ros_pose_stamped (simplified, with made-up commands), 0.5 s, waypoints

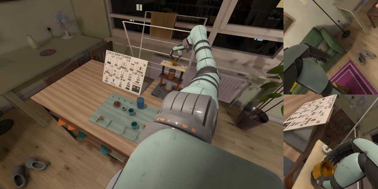R 154 -809 301, -2 -2 -100, 97 -26 -1, 30, tips 12 17 105, 20 59 105, 5 60 105. L 461 317 527, 0 0 -100, -100 0 0, 81, tips 13 10 103, 18 -89 104, 3 -90 105. Base. Head -63 46. Camera 30 -74 698, 31 -62 -72, -89 -46 0
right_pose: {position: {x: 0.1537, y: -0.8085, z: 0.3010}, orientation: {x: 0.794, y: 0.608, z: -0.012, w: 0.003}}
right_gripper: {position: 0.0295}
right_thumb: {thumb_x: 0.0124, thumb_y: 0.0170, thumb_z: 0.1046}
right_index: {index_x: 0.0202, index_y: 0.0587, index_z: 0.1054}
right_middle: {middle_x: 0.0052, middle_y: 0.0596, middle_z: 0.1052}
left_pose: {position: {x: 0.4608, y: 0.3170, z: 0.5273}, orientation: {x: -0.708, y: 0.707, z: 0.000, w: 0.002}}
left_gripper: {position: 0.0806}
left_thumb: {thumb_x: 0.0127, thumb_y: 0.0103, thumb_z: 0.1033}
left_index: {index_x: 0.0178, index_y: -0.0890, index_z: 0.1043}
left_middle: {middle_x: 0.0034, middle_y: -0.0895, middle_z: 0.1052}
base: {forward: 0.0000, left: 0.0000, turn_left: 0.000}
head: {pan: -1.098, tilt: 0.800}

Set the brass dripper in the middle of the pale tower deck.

right_pose: {position: {x: 0.1537, y: -0.8085, z: 0.2890}, orientation: {x: 0.793, y: 0.608, z: -0.013, w: 0.003}}
right_gripper: {position: 0.0156}
right_thumb: {thumb_x: 0.0134, thumb_y: 0.0263, thumb_z: 0.1031}
right_index: {index_x: 0.0195, index_y: 0.0534, index_z: 0.1044}
right_middle: {middle_x: 0.0051, middle_y: 0.0554, middle_z: 0.1041}
left_pose: {position: {x: 0.4609, y: 0.3172, z: 0.5274}, orientation: {x: -0.707, y: 0.707, z: 0.000, w: -0.002}}
base: {forward: -0.0001, left: 0.0002, turn_left: 0.000}
head: {pan: -1.096, tilt: 0.799}
